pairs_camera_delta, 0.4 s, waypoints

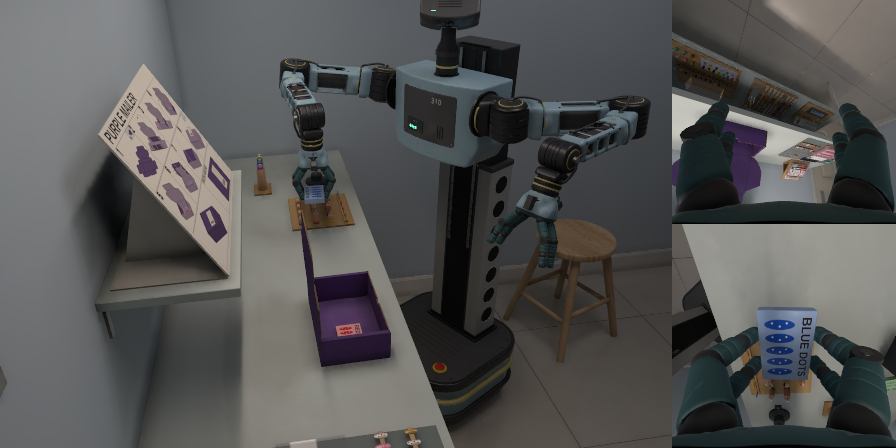R -60 -90 1623, 4 87 48, -100 7 -6, 50, tips 19 -30 131, 19 36 131, -19 35 131, -19 -31 131. L 410 57 1278, -31 93 21, 62 36 -70, 112, tips 18 66 131, 19 -66 131, -19 -66 131, -19 66 131. Base. Camera 1620, -4 -87 -49

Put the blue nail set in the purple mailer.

R: position x=+0 y=-1 z=+1 rotation rx=+0.4 ry=-0.3 rz=-0.2 grip=-15 thumb thumb_x=+0 thumb_y=+10 thumb_z=-2 index index_x=+0 index_y=-17 index_z=-3 middle middle_x=+0 middle_y=-17 middle_z=-2 ring ring_x=+0 ring_y=+17 ring_z=-4 | L: position x=+0 y=-2 z=+1 rotation rx=+0.2 ry=-0.1 rz=+0.2 grip=-1 index index_x=+0 index_y=+0 index_z=+0 middle middle_x=+0 middle_y=+0 middle_z=+0 ring ring_x=+0 ring_y=+0 ring_z=+0 | base forward=+36 left=+44 turn_left=+1.3
